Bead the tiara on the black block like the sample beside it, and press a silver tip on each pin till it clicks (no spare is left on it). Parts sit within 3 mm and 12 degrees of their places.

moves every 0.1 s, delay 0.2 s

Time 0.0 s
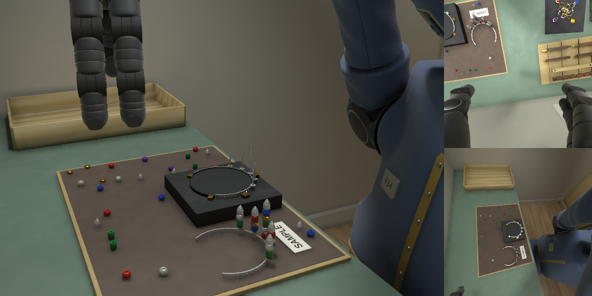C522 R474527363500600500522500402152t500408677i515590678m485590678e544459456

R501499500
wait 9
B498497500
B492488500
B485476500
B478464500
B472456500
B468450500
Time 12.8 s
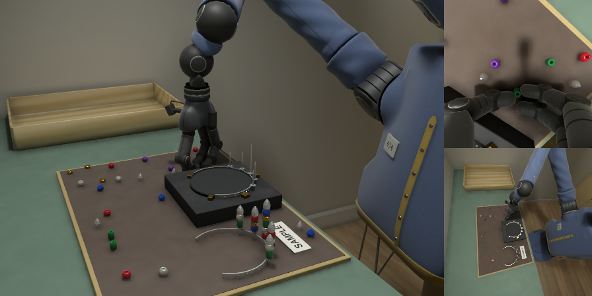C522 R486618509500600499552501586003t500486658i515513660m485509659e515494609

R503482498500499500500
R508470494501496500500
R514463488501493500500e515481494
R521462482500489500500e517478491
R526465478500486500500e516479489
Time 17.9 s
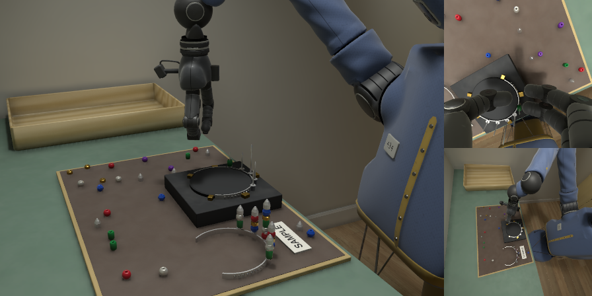C522 R487589491501600500512500599017t500479659i515519660m485518660e524478593

R449523500500501502500e475518486
R451527501e467530491
R454529501e467533492
R462531501
R472528499
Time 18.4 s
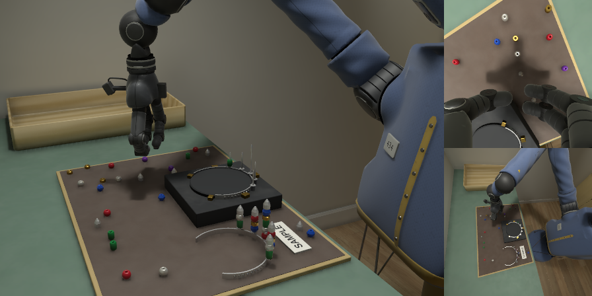C522 R457600492501600500513500599017t500479659i515519660m485518660e512486585

R485521499
R494515500
R499507500
hold
R501499499
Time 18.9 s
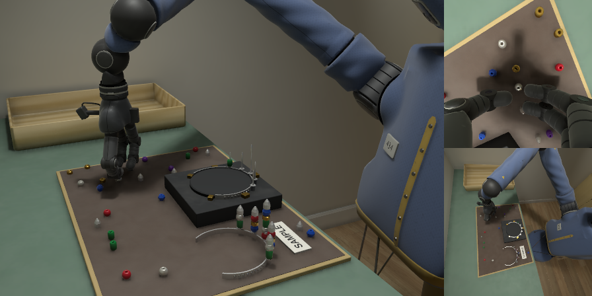C522 R443613492501600500513500599017t500479659i515519660m485518660e503496581

R501499499
R501500499
R501505499
R502511499t500505500i500496500m500496500
R502511499i500495500m500495500
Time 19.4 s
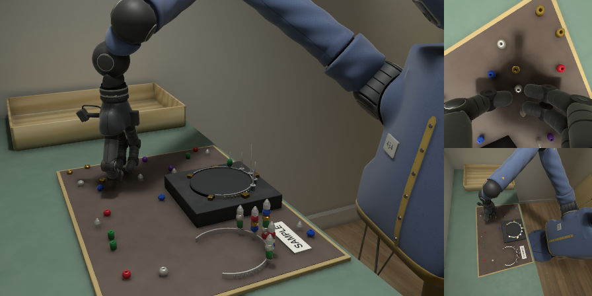C522 R443614492500600500513500599017t500479659i515519660m485518660e502496582

R501507500t500505500i500495500m500495500e492512504
R501502500t500504500i500495500m500495500e493510504
Ri500498500m500495500
Rt500498500i500501500m500495500
Rt500500499i500499499m500498500
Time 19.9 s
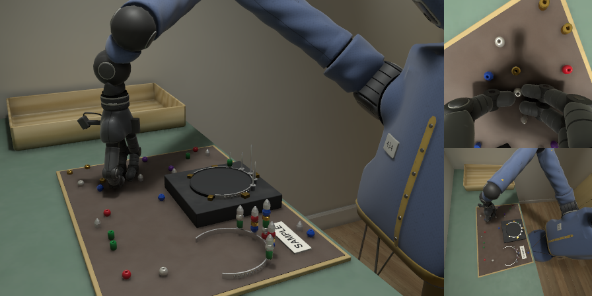C522 R443618492500600500513500599007t500484659i515514660m485513660e500500583

Rt500502498i500498499m500500499
Rt500504498i500497499m500500499
R501499499i500496499m500499499
R502492499
R505482499
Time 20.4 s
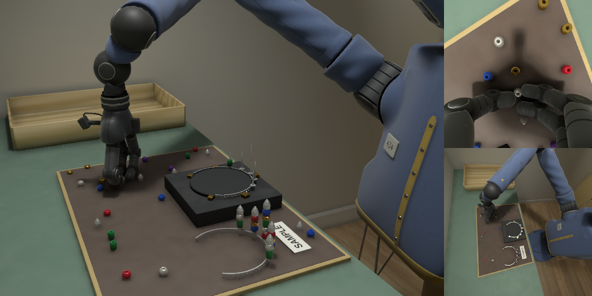C522 R443618492500600500513500599003t500486658i515514659m485509659e499500583

R515471499t500503499
R526466499m500499500
R535467499i500495498
R541471498e517484511
R544477498e517486512
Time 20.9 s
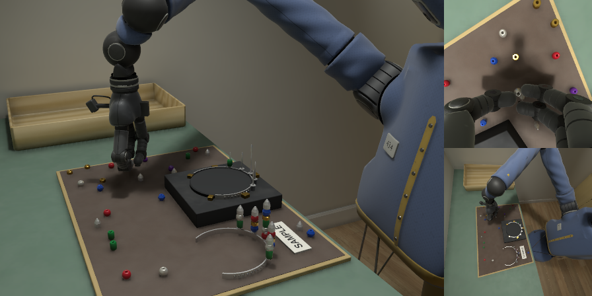C522 R451607492500600500513500599002t500486658i515514660m485508659e504495585

R546480498e515489512
R547483498e513491513
R548485498e512492512
R550488498e511493512
R550490498500499499500e511494511
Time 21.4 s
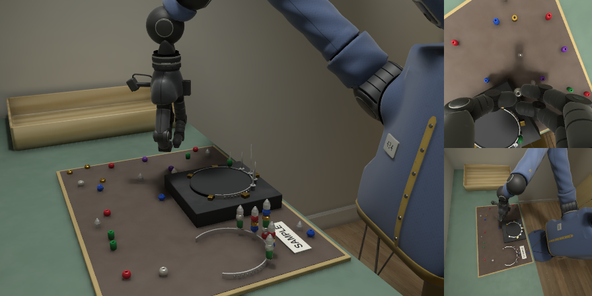C522 R474596491499600500513500599002t500486658i515514660m485508659e513487592

R550492498e509496510
R549495498e508497508
R544498498e505498506
R537502498e502500504
R524505498
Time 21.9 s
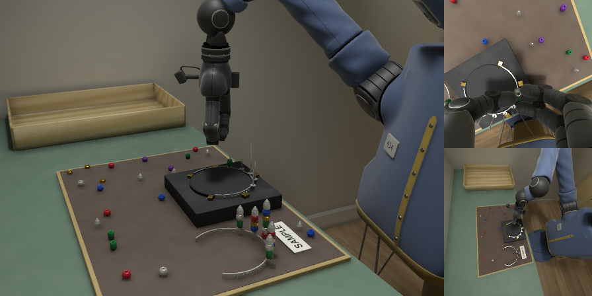C522 R499592491499600500512500599002t500486658i515514660m485508659e520483597

R513506499
R506504499
hold
hold
hold
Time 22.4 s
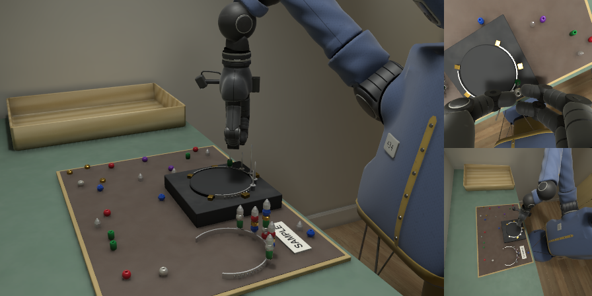C522 R508595491500600500512500599002t500486658i515514660m485508659e520483598

R500502499
R499506499
R499508499
R500507499
R501505499
R501505499
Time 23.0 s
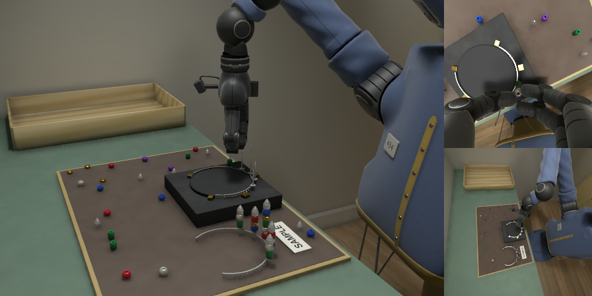C522 R507597490500600500512500599002t500486658i515514660m485508659e518484598

R501506499
R501507499
R501507499t500503500i500494498m500499500
R501506500
R501503500
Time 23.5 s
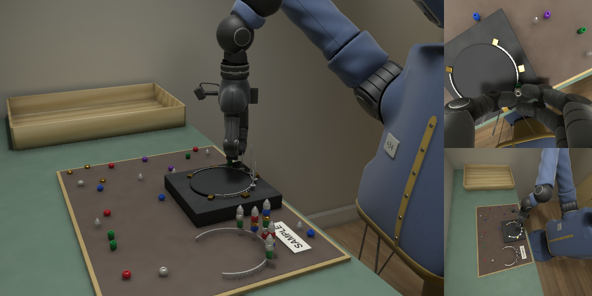C522 R507601490500600500512500599002t500486658i515514660m485507659e516486597

hold
hold
R501499499t500502499i500496498
R501500499t500501499i500499499
R501499499t500499500i500501500m500501500
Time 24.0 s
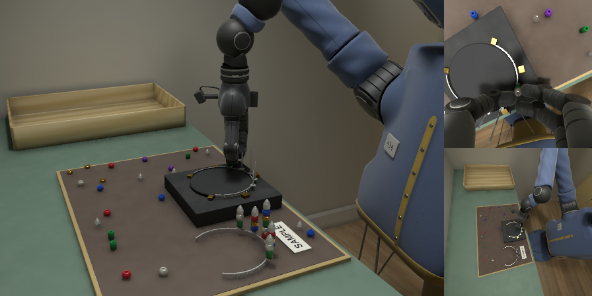C522 R507603490500600500512500599001t500486659i515513660m485507659e515487597

R501497499t500498500i500502500m500503500
R501492499t500496500i500503500m500504500
R502486499t500495500i500504500m500505500e508494502
R503478498500496500500t500495500i500504500m500509501e512490502
R504473495500492500500t500497499i500502499m500508501e513488500
